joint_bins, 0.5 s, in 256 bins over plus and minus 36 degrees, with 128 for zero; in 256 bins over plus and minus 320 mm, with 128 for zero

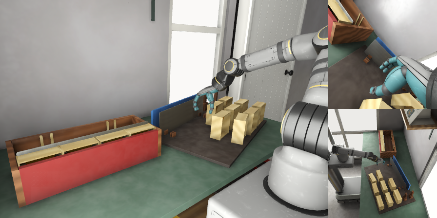R joints 86 46 73 104 -36 32 -18, 506 -167 154, 1 1 -100, 98 22 1, 54, tips 12 6 104, 20 72 105, 5 72 105. Torso joints 586. Base. Camera -75 516 428, 74 -60 -30, -62 -78 2

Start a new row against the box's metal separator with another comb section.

136 164 132 81 127 166 79 171 128 128 128 128 128 128 128 128 128 127 128 128 128
